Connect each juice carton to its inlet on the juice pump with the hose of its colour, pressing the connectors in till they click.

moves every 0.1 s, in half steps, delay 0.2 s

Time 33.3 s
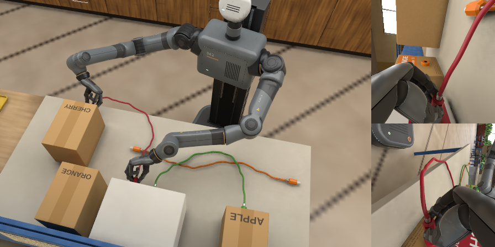C558 R386824478475570433597517482015t517530623i525562625m506560624r486543556e443806561 L447824379471571436595514472015t517472623i525439625m506442624r486457556e570790424

R501502497t507539481i498475489m500481488 L498500492502498499500t503470489i499517493
R499500494t507541480i498474489m500479488 L496500491m500517490
R498500490 L498500490
R497500488 L499500489
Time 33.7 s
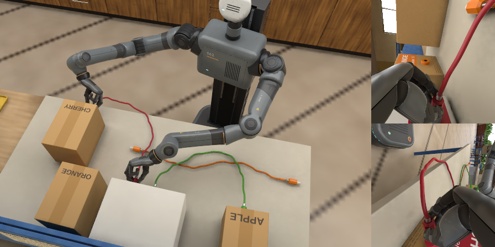C558 R386825478475570433597517482014t517530623i525562625m506560624r486543556e443806560 L447824378471571436595514473015t517472623i525440625m506442624r486457556e569789424

R496498486i498474488 L500500487
R493498486 L501502484t504468487i499518493m500518490
R490500483 L503504479t505464484i498520491m500520488
R487500477 L503506472t506460482i498522491m500522487
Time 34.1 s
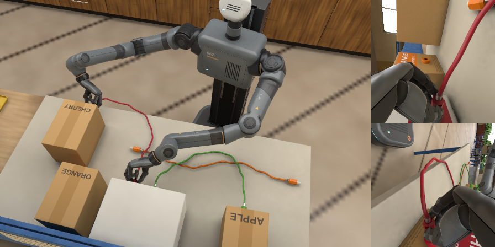C558 R385825476476570433597517483014t516530623i525562625m506560624r486543556e442805558 L447824376471571436595514473015t517472623i525440625m506442624r486457556e568788424

R487502473 L503508468t506459481i498523490m500523486
R487500473 L503508468
R486502469 L502508462i498524489
R486502465t507541478i498475489m500480489 L502510457
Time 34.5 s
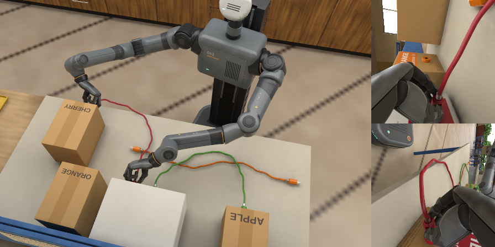C558 R384824474476571433597516483014t516531623i525562625m506561624r486543556e440804556 L446824375470571437595514472014t517471623i525439625m506442625r486457556e567787424

R485502463 L501510455t505459479i498523490m500521488
L502512457
R492502477 L503510470
R498502487498500501500 L504508480498496501500
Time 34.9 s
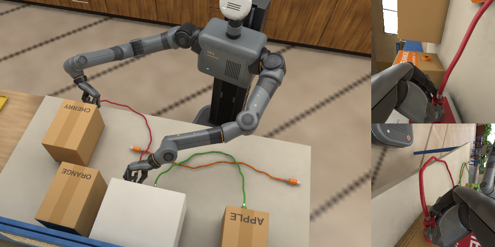C558 R383824473476571433597516483014t517533622i525564626m506563625r486543556e440804554 L446823373470572437595514471014t519471623i525439625m506442625r486457556e566786424

R505500496 L504506489
R506500495 L502504490
R505500496 L502504490
hold
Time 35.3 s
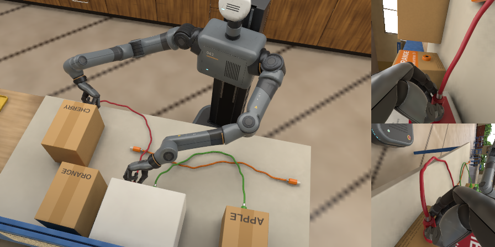C558 R384825472476570433597517483014t516533622i525564626m506562625r486543556e440804555 L446824373470571436595515472014t518470623i525438625m506441625r486457556e567788424

R503500496 L501504488
R501500497501502502500
R501500497 L502504490
R499500498 L502504490
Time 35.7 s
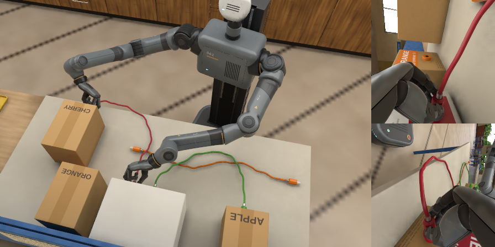C558 R384825472476570433597517483014t516533622i525564626m506562625r486543556e440804555 L446824373470571436595515473014t518470623i525438625m506441625r486457556e567788424

hold
R501500497t505530486i498479492m500484492 L502504490t503469487i498519493m500517491
R504500498500500500500t502511497i499493498m500494498 L501502493t501489497i499507498m500506497
R505500497t500499500i500501500m500501500 L501500497501500497500t500501500i500499500m500499500
R505500497t500499500m500502500 Lt500501500i500499500m500498500
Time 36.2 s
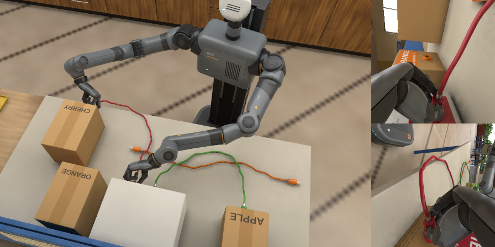C558 R384825472475570433597517482014t516532622i525564626m506562625r486543556e441805555 L446824374471571436595515473015t518471623i525438625m506441625r486457556e567788425

R505498497t500499500i500502500m500503500 L502498499t500501500i500498500m500497500
R507488506t500500499i500503500m500504500 L506482508t500501499i500498499m500497500
R512474512t500497500i501506500m500506500r500499502 L511464519498498501500t500504500i500495500m500493500r500501502
R522462514500504500500t501490500i501509499m500510500r500499505 L524446528495494504500t499509500i501490499m500488499r500501505
